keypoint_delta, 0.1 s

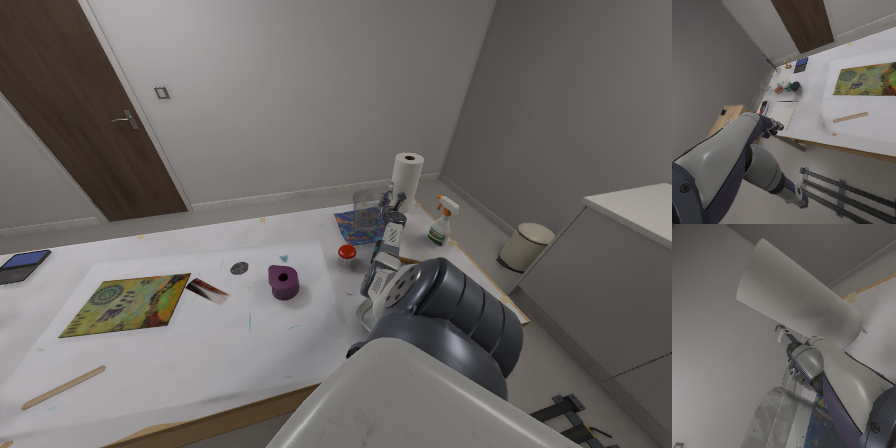R 173 529 851, -65 -5 76, 74 20 64, 0, tips 64 96 80, 22 41 57, 5 44 53, -12 45 56, -30 53 81. L -617 257 -91, 0 100 0, 83 0 -56, 96, tips 15 12 123, 21 -106 124, 4 -106 125, -13 -107 122, -28 -104 102. Base. Head -56 40. Camera 1579, 0 64 77, 100 0 0

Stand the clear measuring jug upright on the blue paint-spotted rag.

R499504501502496500502495500t500500500i501502500m500501499r500500500l500500500 L500500499 B500500500
